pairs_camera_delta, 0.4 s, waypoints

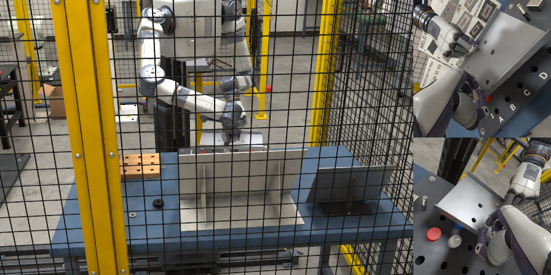R 79 48 1818, -2 90 43, 8 -43 90, 0, tips 18 40 106, 19 52 108, 7 45 62, -10 43 56, -22 42 51. L 138 -15 1949, 32 87 38, 7 -42 90, 0, tips 18 -39 106, 19 -52 108, 7 -45 63, -10 -43 56, -22 -41 51. Base. Camera 910, 0 -91 -42

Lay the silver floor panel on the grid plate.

R: position x=-3 y=+16 z=-26 rotation rx=-0.1 ry=-7.7 rz=-3.3 thumb thumb_x=+3 thumb_y=+18 thumb_z=-13 index index_x=+4 index_y=-19 index_z=-17 middle middle_x=+0 middle_y=+0 middle_z=+0 ring ring_x=+0 ring_y=+0 ring_z=+0 little little_x=+1 little_y=-1 little_z=+1 | L: position x=-26 y=+14 z=-19 rotation rx=+0.0 ry=-7.1 rz=-3.5 thumb thumb_x=+3 thumb_y=-18 thumb_z=-14 index index_x=+4 index_y=+19 index_z=-16 middle middle_x=+0 middle_y=+0 middle_z=+0 ring ring_x=+0 ring_y=+0 ring_z=+0 little little_x=+1 little_y=+1 little_z=+1 | base forward=+0 left=+0 turn_left=+0.0
